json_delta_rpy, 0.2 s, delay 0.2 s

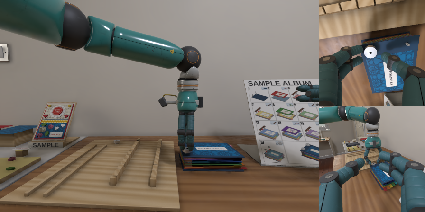R 631 -15 214, -21 98 0, 98 21 0, 26, tips 0 -22 145, 12 21 147, -12 21 146. L 581 245 73, 0 -1 -100, 94 35 0, 34, tips 0 26 146, 12 -24 146, -12 -24 147. Base. Head 36 4. Camera 173 53 213, 81 58 -8, 58 -81 0

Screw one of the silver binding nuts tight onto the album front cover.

{"right": {"grip": 0.21}, "left": {"position": {"x": -0.6, "y": 0.8, "z": 0.4}, "rotation": {"roll": -0.1, "pitch": 0.3, "yaw": 24.6}, "grip": 0.26}}
